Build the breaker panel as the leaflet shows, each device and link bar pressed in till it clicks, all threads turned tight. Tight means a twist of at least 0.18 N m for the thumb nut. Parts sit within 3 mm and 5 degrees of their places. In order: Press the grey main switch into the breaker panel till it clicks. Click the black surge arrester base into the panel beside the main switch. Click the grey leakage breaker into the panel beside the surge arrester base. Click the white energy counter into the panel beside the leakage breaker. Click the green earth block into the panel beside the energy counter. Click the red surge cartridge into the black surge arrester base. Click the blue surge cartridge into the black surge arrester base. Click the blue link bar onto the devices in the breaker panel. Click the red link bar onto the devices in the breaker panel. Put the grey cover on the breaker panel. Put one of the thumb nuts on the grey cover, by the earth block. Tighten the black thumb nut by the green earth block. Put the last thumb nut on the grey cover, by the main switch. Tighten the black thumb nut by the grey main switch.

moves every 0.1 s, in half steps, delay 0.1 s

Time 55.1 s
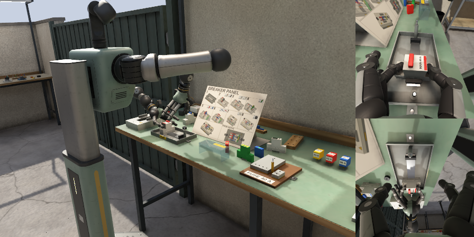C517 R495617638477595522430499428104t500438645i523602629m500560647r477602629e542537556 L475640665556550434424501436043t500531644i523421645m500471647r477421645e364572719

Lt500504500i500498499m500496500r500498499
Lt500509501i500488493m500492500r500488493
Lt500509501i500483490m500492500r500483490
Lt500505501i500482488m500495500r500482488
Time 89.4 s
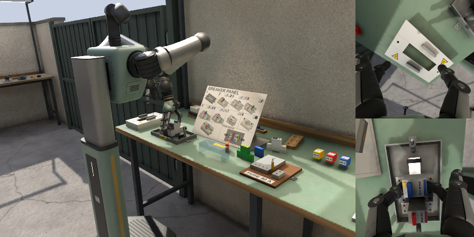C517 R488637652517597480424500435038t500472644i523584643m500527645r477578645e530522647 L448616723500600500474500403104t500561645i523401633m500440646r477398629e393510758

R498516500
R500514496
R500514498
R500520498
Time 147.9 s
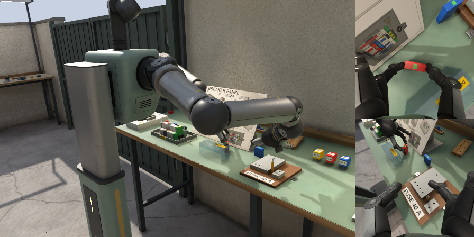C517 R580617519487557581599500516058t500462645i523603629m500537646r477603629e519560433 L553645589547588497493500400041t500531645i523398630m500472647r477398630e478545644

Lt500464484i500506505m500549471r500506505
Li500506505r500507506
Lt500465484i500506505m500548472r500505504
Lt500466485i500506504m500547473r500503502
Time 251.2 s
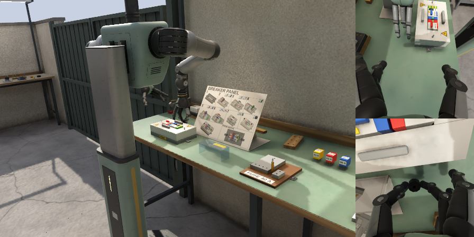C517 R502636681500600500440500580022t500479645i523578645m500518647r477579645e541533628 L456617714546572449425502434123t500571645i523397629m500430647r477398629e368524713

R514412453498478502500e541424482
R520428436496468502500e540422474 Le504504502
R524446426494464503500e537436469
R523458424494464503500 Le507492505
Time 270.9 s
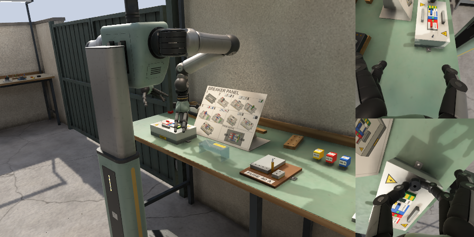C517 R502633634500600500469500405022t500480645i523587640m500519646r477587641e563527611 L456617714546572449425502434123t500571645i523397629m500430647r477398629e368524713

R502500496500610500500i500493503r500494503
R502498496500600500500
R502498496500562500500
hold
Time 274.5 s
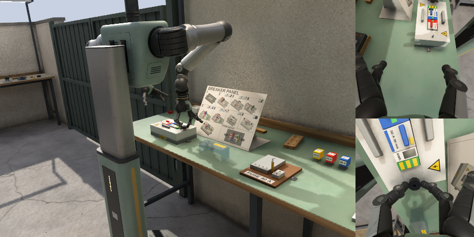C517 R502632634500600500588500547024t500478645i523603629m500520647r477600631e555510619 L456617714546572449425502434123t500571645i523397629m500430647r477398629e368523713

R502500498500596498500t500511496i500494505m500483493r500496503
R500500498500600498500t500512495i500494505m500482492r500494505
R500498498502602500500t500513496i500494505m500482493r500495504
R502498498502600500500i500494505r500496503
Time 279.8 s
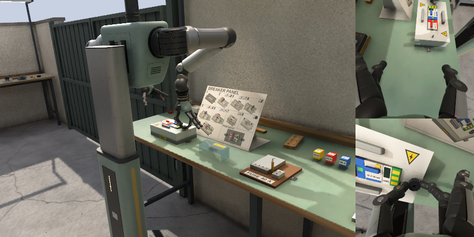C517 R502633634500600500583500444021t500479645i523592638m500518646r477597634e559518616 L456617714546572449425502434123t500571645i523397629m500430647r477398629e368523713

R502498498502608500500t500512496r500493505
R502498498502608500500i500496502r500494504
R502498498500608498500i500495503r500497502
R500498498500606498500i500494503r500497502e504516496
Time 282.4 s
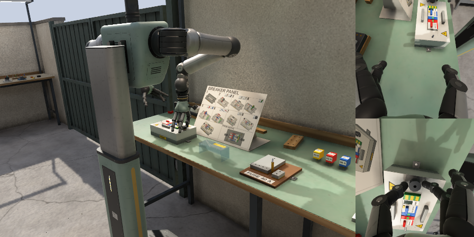C517 R502633634500600500451500413032t500475645i523580644m500524647r477582643e563527611 L456617714546572449425502434123t500571645i523397629m500430647r477398629e368524713

R500498496500390500500t500499500i500513491r500513491
R500500496500390500500i500508493r500509494e489476515
R498500498500392502500i500505496
R500498498500390502500r500502498
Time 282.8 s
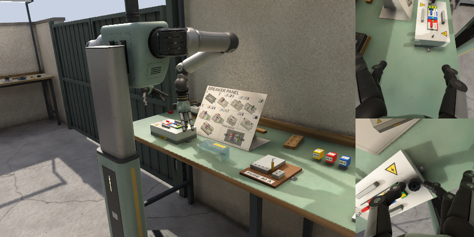C517 R502633634500600500529500404038t500471645i523600631m500527647r477600631e561522613 L456617714546572449425502434123t500571645i523397629m500430647r477398629e368524713

R502498496500392500500i500504496r500501499e489472515
R500498496500392500500i500502498
R500498498500392502500r500504497
R500498498500392502500t500502500m500498500r500502498e485472513
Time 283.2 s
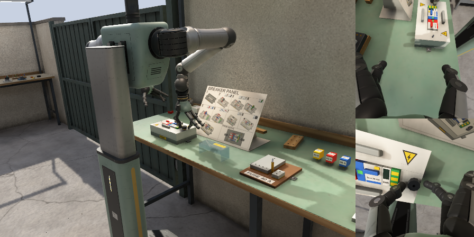C517 R502633634500600500585500448038t500471645i523601630m500527647r477600631e558517616 L456617714546572449425502434123t500571645i523397629m500430647r477398629e368524713

R500500496500392500500t500505500m500495500
R500498498500400500500t500505500
R500498498500440502500t500505500m500495500
Rt500505500m500495500
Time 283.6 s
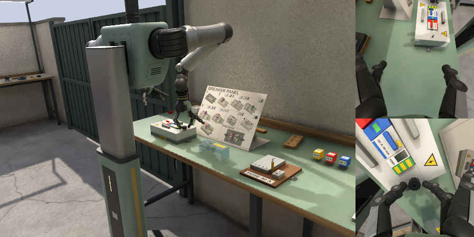C517 R502632634500600500594500533031t500474645i523600631m500523647r477602629e555511619 L456617714546572449425502434123t500571645i523397629m500430647r477398629e368524713

R502500496500502500500t500505500m500495500
R502500496500514500500t500505500m500495500
R500498496500550500500t500502499m500499499
R500500498500588498500t500506498i500501499m500492497r500498502
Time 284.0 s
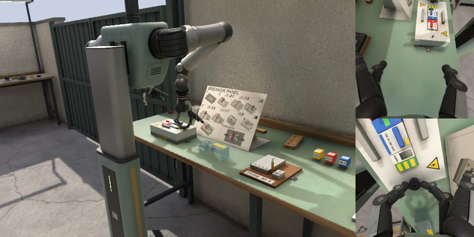C517 R502633634500600500593500538024t500478645i523600631m500519647r477602629e555511619 L456617714546572449425502434123t500571645i523397629m500430647r477398629e368524713

R500500498502606498500t500510496i500498502m500486494r500494505
R500500498502608500500t500512495i500495504m500482493e513522489
R500498498502608500500t500512496i500493505r500494505
R502498498500610500500i500493505r500494505
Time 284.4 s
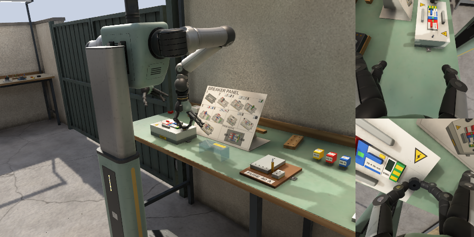C517 R502633634500600500597500477022t500479645i523599633m500518646r477599632e558516616 L456617714546572449425502434123t500571645i523397629m500430647r477398629e368524713

R502498498500608500500i500493505r500493505
R502498498500612498500i500493504r500493505
R502498498500608498500i500493504
R502498498500610498500i500495503r500495503e509522489
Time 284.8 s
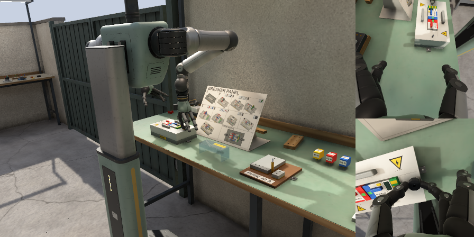C517 R502633634499600500550500413021t500479645i523591639m500518646r477592638e561522613 L456617714546572449425502434123t500571645i523397629m500430647r477398629e368524713

R502498498500610498500i500494503
R504498498500610498500
R504498496502610500500r500496502e507518487
R504498496502610500500i500496502r500496502
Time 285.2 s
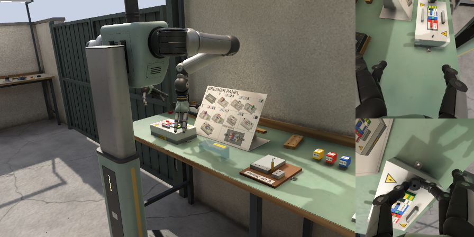C517 R502633634500600499460499408021t500479645i523582643m500518646r477586641e563528611 L456617714546572449425502434123t500571645i523397629m500430647r477398629e368524713

R502500496500610498500
R502498496500602498500i500497501r500496502
R502498496500562500500
R501498494500522500500
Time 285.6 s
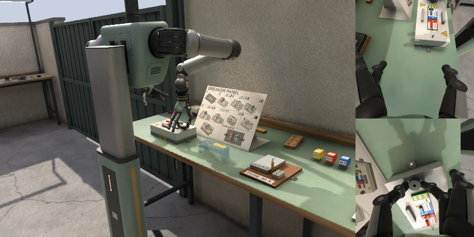C517 R502633635500600500407500464021t500479645i523579645m500518646r477583643e564532609 L456617714546572449425502434123t500571645i523397629m500430647r477398629e368524713

R501498494r500498501
hold
hold
R501500494500496500500t500505498m500491497
R501500494500492500500t500501500m500499500r500501500
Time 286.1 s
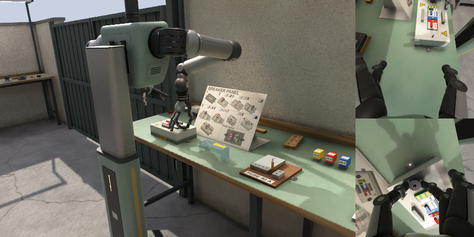C517 R502633635500600500403500474021t500480645i523578645m500519646r477580645e564533608 L456617714546572449425502434123t500571645i523397629m500430647r477398629e368524713

R501498494500492500500t500499500m500501500
R502500496500484500500t500499500
R500500496500448500500t500499500m500500499
R500498496500412500500t500498500e493474515
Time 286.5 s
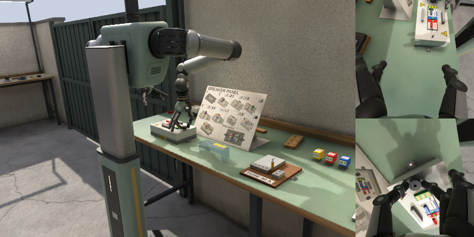C517 R502633635500600500405500470025t500479645i523578645m500521647r477581644e564533608 L456617714546572449425502434123t500571645i523397629m500430647r477398629e368524713

R500498496500394500500t500494500i500502499m500504500r500501499
R498498498500390500500t500493500i500512494m500506500r500509494
R498498498500390500500t500495500i500517491r500515491
R500500496500390500500m500503500r500516489
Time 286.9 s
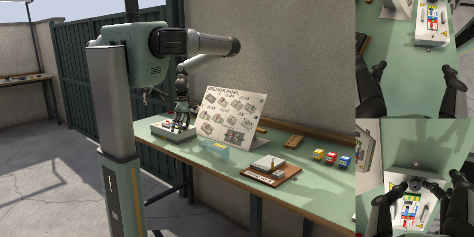C517 R502633634500600500450500413032t500475645i523580644m500524646r477582643e563528611 L456617714546572449425502434123t500571645i523397629m500430647r477398629e368524713

R500500496500394502500i500513491r500513491e491472513
R500498496500392500500i500508494r500509493
R500496498500392500500i500506495
R500498498500392500500i500504496
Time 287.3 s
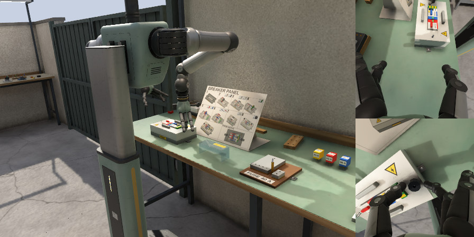C517 R502633634500600500520500402037t500472645i523597634m500527646r477598633e561522614 L456617714546572449425502434123t500571645i523397629m500430647r477398629e368524713

R502500498500392502500r500501499
R502500498500392502500i500503497r500501499
R500498498500392500500e483472518
R498498498500392500500t500502500m500499500
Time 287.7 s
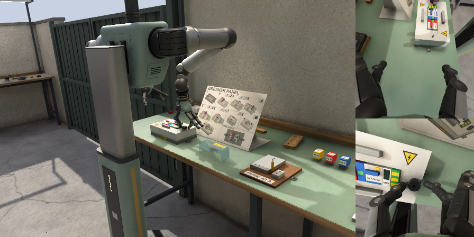C517 R502633634500600500590500456037t500472645i523599633m500527646r477601630e559517616 L456617714546572449425502434123t500571645i523397629m500430647r477398629e368524713

R500498496500390500500t500505500m500496500
R502498496500402500500
R500498498500440500500t500505500m500496500
Rt500505500m500496500
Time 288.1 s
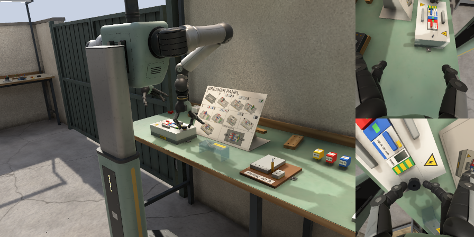C517 R502633634500600500594500533032t500475645i523599632m500524646r477601631e556512619 L456617714546572449425502434123t500571645i523397629m500430647r477398629e368524713

R502500496500502500500t500505500m500496500
R502500496500514500500t500500499m500496500
R502500498500550500500t500499500m500496501
R502500498500586500500m500499501e511520491
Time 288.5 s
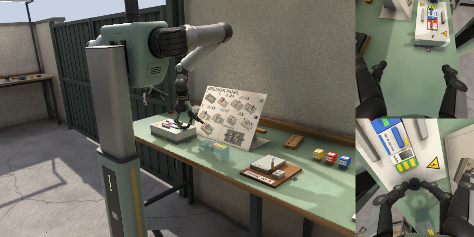C517 R502633634500600500592500539025t500478645i523599632m500521646r477601631e555512619 L456617714546572449425502434123t500571645i523397629m500430647r477398629e368524713

R500498498502606500500t500506499i500502498m500495498r500501499
R498498498502610500500t500512497i500499500m500489495r500498502
R500500496500608500500t500515495i500496503m500483493r500494505
R500500498500608498500i500495504r500492506e509520493
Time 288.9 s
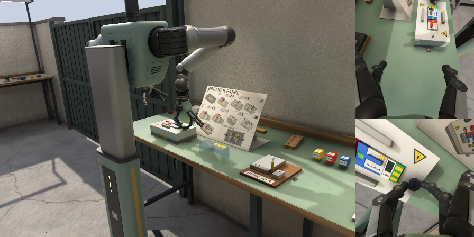C517 R502633634500600500594500466023t500478645i523598633m500519646r477600631e559517616 L456617714546572449425502434123t500571645i523397629m500430647r477398629e368523713

R500498496500610498500i500496503r500492506
R500498496500610498500i500497502m500483494r500494505
R502500496500610500500r500493504
R502498496502608500500i500499500
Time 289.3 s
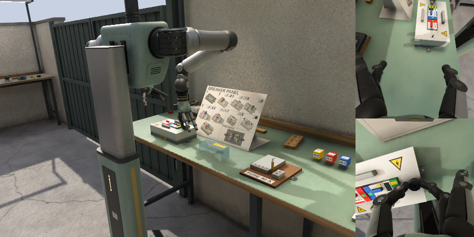C517 R502633634500600500540500408022t500479645i523590639m500519646r477592638e561522614 L455617714546572449425502434123t500571645i523397629m500430647r477398629e368524713

R500498496502608500500r500498501
R500500498500610498500e507520491
R502500498500610500500
R500498498500610500500
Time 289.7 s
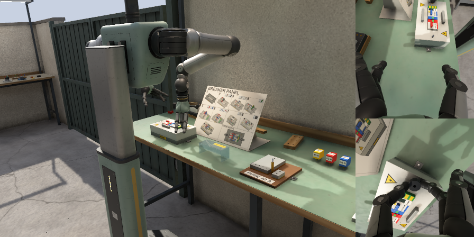C517 R502633634500600500470500405022t500479645i523585642m500518646r477584643e563528611 L456617714546572449425502434123t500571645i523397629m500430647r477398629e368524713

R502498496500610498500
R502500496500602498500e501518494
R500498498500564500500
R500498496500524500500
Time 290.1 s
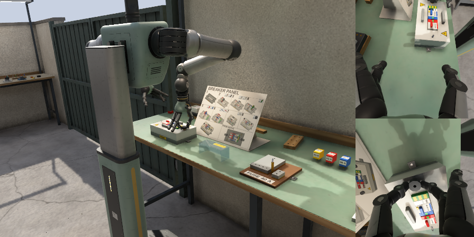C517 R502633634500600500407500464022t500480645i523584643m500519646r477584643e564533608 L456617714546572449425502434123t500571645i523397629m500430647r477398629e368524713

hold
Rt500508498i500504497m500488496
Rt500509497m500486495
Rt500511497m500484494
Rt500510497m500486495
Rt500509498m500488496
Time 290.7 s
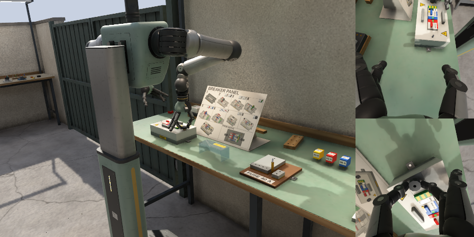C517 R502633634500600500404500474022t500479645i523584643m500519646r477584643e564533608 L456617714546572449425502434123t500571645i523397629m500430647r477398629e368524713

Rt500507498i500504497m500490497r500504498
R502498498502498500500t500502499i500502499m500496499r500501499
R502500498500494500500t500500499i500501500m500500499r500499500
R500500496500494500500t500499500m500500499r500499501
R500498496500486500500t500499500m500500499r500497502
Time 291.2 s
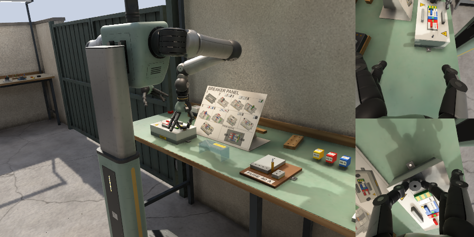C517 R502633634500600500404500471024t500479645i523584643m500521646r477584643e564533608 L456617714546572449425502434123t500571645i523397629m500430647r477398629e368524713

R500498498500452500500t500499500m500501500
R500498498500416500500t500497500i500504498m500503500r500502499
R500498498502400500500t500493500i500508495m500506501r500509494e495476512
R500498498500394500500i500509494
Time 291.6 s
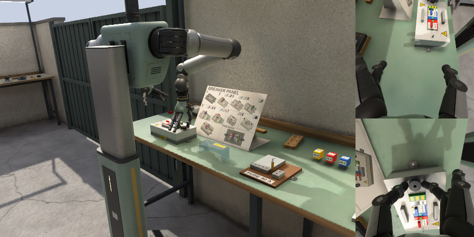C517 R502633634500600500426500433028t500477645i523586642m500523646r477584643e563531609 L456617714546572449425502434123t500571645i523397629m500430647r477398629e368524713

R500498498500396500500t500496500i500512491m500503500r500512492
R500500496500394502500i500509493r500509494
R500500496500394502500i500505496r500513489e493476511
R500498496500396500500i500504497r500509493
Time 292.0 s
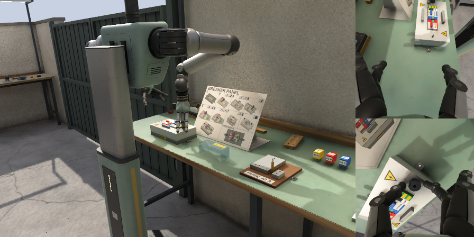C517 R502633634500600500494500400037t500472645i523596635m500526646r477594636e562526611 L456617714546572449425502434123t500571645i523397629m500430647r477398629e368524713

R500498498500396500500i500504497r500507494
R500498498500396502500e491472511
R500498498500396502500i500504496
R500498496500396500500i500504496
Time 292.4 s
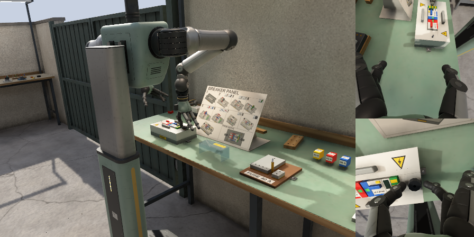C517 R502633634500600500566500425037t500472645i523599633m500526646r477602630e560520614 L456617714546572449425502434123t500571645i523397629m500430647r477398629e368524713

R500500496500394500500
R500498498500394500500t500502500m500499500
R500498498500396502500t500505500m500495500
R500498498500404502500e487474511
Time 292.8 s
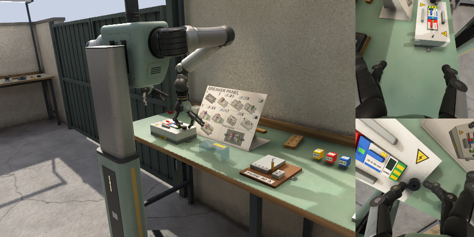C517 R502633634500600500600500494036t500472645i523602629m500526646r477602629e557515617 L456617714546572449425502434123t500571645i523397629m500430647r477398629e368524713

R502500498500440500500t500505500
R500500496500484500500t500505500m500496500
R500498496500504500500t500505500m500496500
R502498498500514500500t500501500m500496500
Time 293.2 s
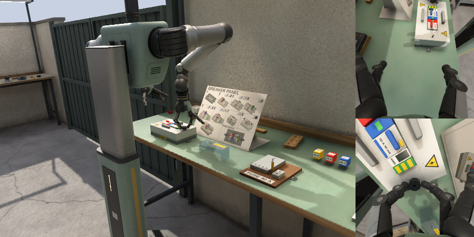C517 R502633634500600500596500529026t500478645i523602629m500521646r477602629e555512619 L456617714546572449425502434123t500571645i523397629m500430647r477398629e368524713

R502500498500548500500t500501500m500499500
R500500498502584500500t500506498i500498502m500493498r500499501
R500498498502600500500t500511496i500495504m500487495r500495504
R500498498500604500500t500514495i500494505m500483493r500494505
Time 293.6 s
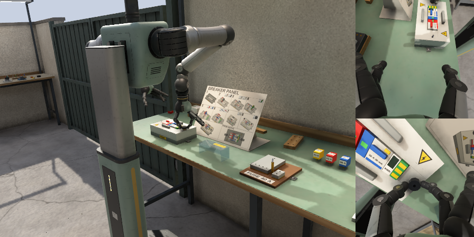C517 R502633634500600500600500494024t500478645i523602629m500520647r477602629e557515617 L456617714546572449425502434123t500571645i523397629m500430647r477398629e368524713

R500500498500604498500i500494505r500494505e507522493
R500498498500604498500i500494505m500483494r500494505
R500498498500604498500i500493505r500494505
R502498498500604500500i500493505r500493505
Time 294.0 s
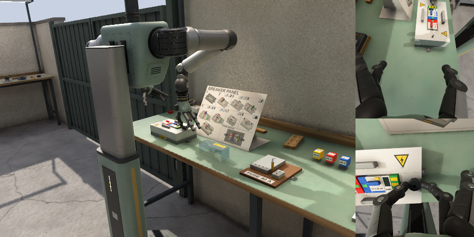C517 R502633634500600500559500419022t500479645i523595635m500518646r477595635e560520615 L456617714546572449425502434123t500571645i523397629m500430647r477398629e368524713

R502498496502602500500i500493504
R502498496502604500500i500493504e505518490
R502498496500606498500i500493504r500497502
R500498496500606498500i500493504r500496502
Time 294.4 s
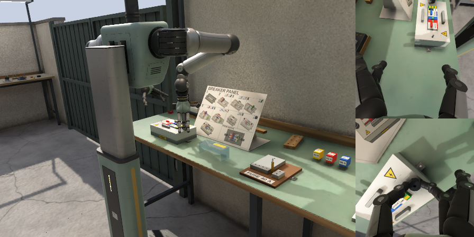C517 R502633634500600500486500401022t500480645i523586641m500519646r477589640e562525612 L456617714546572449425502434123t500571645i523397629m500430647r477398629e368524713

R502498496500604500500i500493504
R502498496500604500500
R500500496500604500500i500496502r500496502
R500498496500594498500e503516494
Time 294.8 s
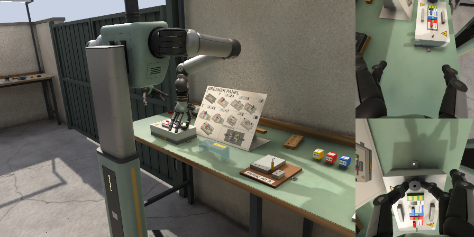C517 R502633634500600500420499440022t500480645i523579645m500519646r477585642e563531609 L456617714546572449425502434123t500571645i523397629m500430647r477398629e368524713

R502498496500560498500r500496502
hold
R500498496502504500500m500482493r500497501
hold
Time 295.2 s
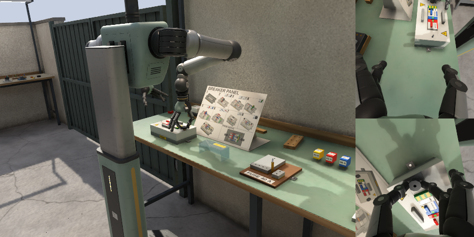C517 R502633634500600500404500473022t500480645i523578645m500519646r477581644e564533608 L456617714546572449425502434123t500571645i523397629m500430647r477398629e368524713

Rr500497501
hold
hold
R500498496500496500500t500506498m500491497
R502498496500494500500t500501500m500499500r500501500
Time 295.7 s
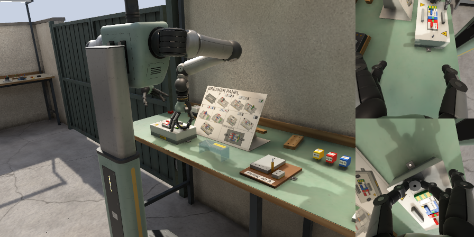C517 R502633634500600500404500473022t500480645i523578645m500519646r477578645e564533608 L456617714546572449425502434123t500571645i523397629m500430647r477398629e368524713

R502498496500494500500t500499500m500501500
R500498496500486500500
R500498496500450500500t500499500m500500499
R500498498500414500500t500499500m500501500e495478512
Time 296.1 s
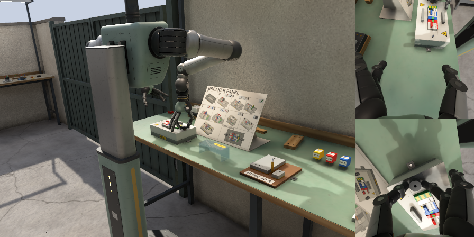C517 R502633634500600500405500469025t500479645i523578645m500521647r477579645e564533608 L456617714546572449425502434123t500571645i523397629m500430647r477398629e368524713

R500498498500396500500t500495500i500502499m500505500r500501499
R500498498500390500500t500492500i500513493m500506500r500512493
R500500498500390500500i500514492m500505500r500514492
R500500498500392502500t500497500i500514492m500502500r500516490e493472513
